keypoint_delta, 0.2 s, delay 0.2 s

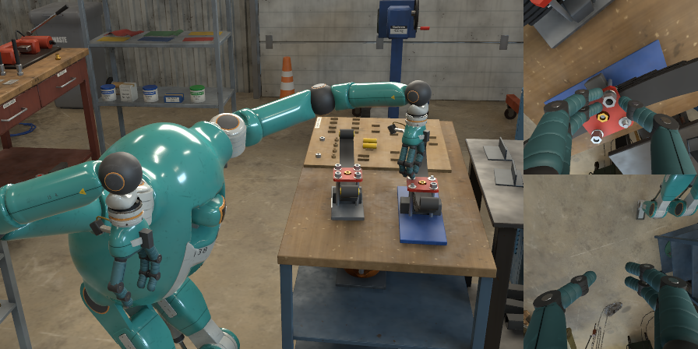R -251 653 949, 0 100 0, 42 0 91, 40, tips 0 -29 145, 12 28 146, -12 28 146. L 411 757 1663, 0 100 0, 66 0 75, 21, tips 0 20 145, 12 -19 146, -12 -19 146. Base. Camera 886, -1 41 91, 100 4 0

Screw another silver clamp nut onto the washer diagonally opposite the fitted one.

R500500500498500496502500504t500500500i500500500m500500500 L498501501465499510535499491t500500500i500500500m500500500 B500500500
